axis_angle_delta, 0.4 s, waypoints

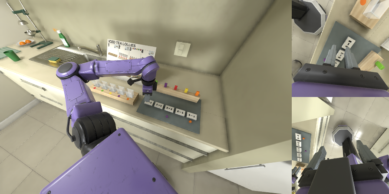R 327 -232 320, 0 0 -100, -57 -82 0, 94. L 366 319 121, 0 2 -100, 73 68 1, 26. Head 46 50. Camera 103 56 567, 44 47 -77, 72 -69 0

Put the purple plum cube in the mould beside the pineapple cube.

right position: 0.0 0.0 0.0; rotation: 0.87 0.49 0.00 0.1
left position: 3.5 -11.7 -2.1; rotation: -0.12 -0.02 0.99 7.9
